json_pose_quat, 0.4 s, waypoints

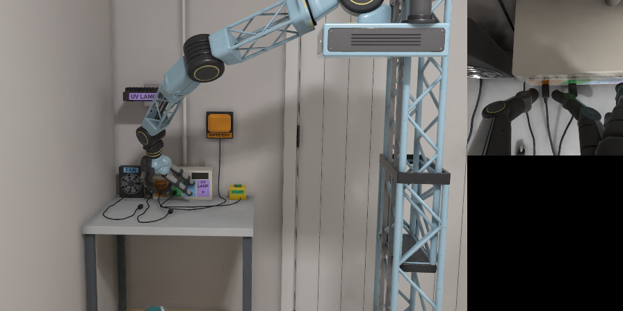R 763 -506 50, 1 -49 -87, -100 1 -1, 24, tips 0 -25 176, 30 125 156, 0 23 178, -30 125 156. Base. Camera 243 1682 534, 10 -98 -15, -99 -10 0
{"arm": {"position": [0.763, -0.506, 0.050], "rotation": [0.176, 0.680, -0.687, 0.185], "gripper": 0.024, "thumb": [0.000, -0.025, 0.176], "index": [0.030, 0.125, 0.156], "middle": [0.000, 0.023, 0.178], "ring": [-0.030, 0.125, 0.156]}, "base": [0.000, 0.000, 0.000]}

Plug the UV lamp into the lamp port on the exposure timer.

{"arm": {"position": [0.751, -0.462, 0.080], "gripper": 0.025, "ring": [-0.030, 0.125, 0.157]}}
